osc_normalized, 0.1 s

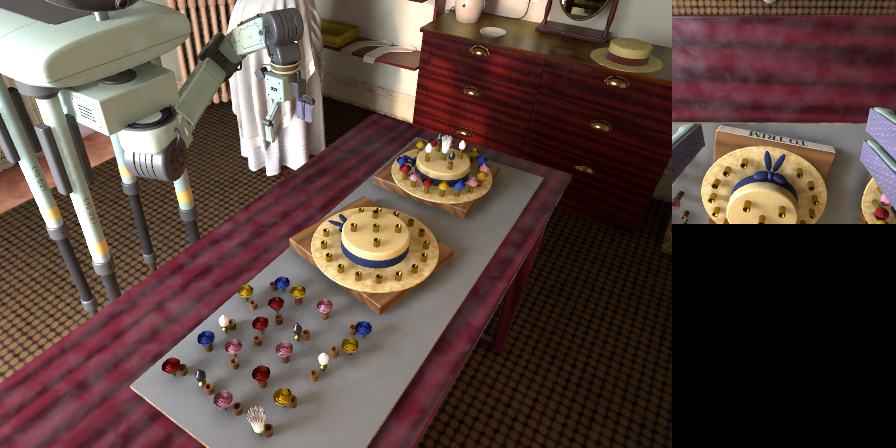R 443 231 1048, 0 0 -100, 0 100 0, 120. Base. Camera 1152 -604 1639, -44 64 -63, 82 57 1

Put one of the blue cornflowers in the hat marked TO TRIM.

[0.016, -0.026, -0.003, 0.006, -0.008, 0.000, -0.33, 0.000, 0.000, 0.000]
